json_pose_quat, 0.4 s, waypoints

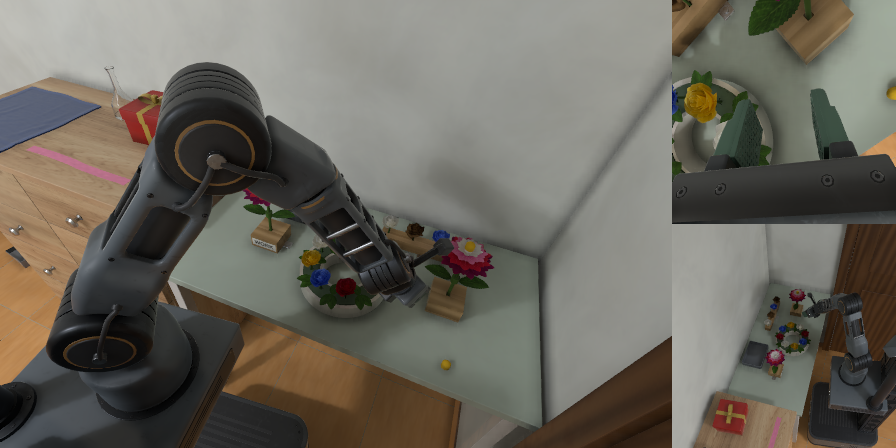R 357 -402 139, 53 -33 -78, -62 -78 -9, 46. Camera -111 -340 720, 71 16 -69, 26 -96 5
{"arm": {"position": [0.357, -0.402, 0.139], "rotation": [0.066, 0.887, -0.325, 0.321], "gripper": 0.046}}

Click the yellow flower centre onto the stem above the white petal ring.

{"arm": {"position": [0.278, -0.517, 0.070], "rotation": [0.102, 0.892, -0.241, 0.370]}}
